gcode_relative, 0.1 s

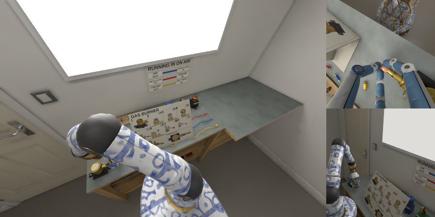R 355 260 58, 0 -39 -92, 0 92 -39, 9, tips 0 -6 145, 14 7 145, -14 7 146. Base. Camera 14 118 759, 64 -29 -71, -42 -91 0

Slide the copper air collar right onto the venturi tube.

G91 G1 X0.0 Y0.0 Z0.0 A0.0 B0.0 C0.0 S0.0
